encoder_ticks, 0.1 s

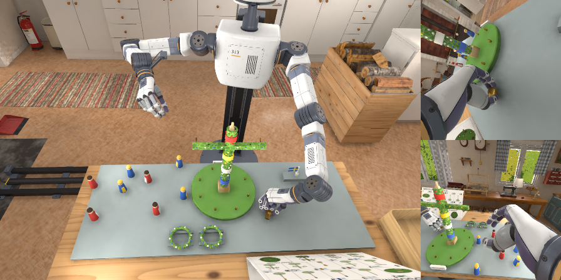R joints 40 80 -26 121 81 -40 48, 540 -266 314, 29 60 -74, 94 -3 35, 36, tips 15 21 125, 23 72 126, 6 73 126, -10 40 66, -21 39 60. L joints 70 15 -47 22 90 -85 -121, 707 189 34, 29 -13 -95, 39 92 0, 20, tips 15 -29 124, 24 -62 125, 6 -66 126, -10 -40 64, -21 -39 58. Torso joints 685. Base. Camera 1194 5 891, -68 -9 -72, -18 98 4
2506,2953,1750,3421,2969,1596,2594,36,15,21,125,23,72,126,6,73,126,-10,40,66,-21,39,60,2845,2219,1508,2302,3072,1079,667,20,15,-29,124,24,-62,125,6,-66,126,-10,-40,64,-21,-39,58,685,0,0,2048

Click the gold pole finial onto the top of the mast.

2506,2953,1750,3421,2969,1596,2595,36,15,21,125,23,72,126,7,73,125,-10,40,65,-21,39,60,2844,2221,1509,2309,3072,1077,672,5,16,-39,121,23,-57,123,6,-59,123,-10,-40,61,-20,-40,55,685,0,0,2048
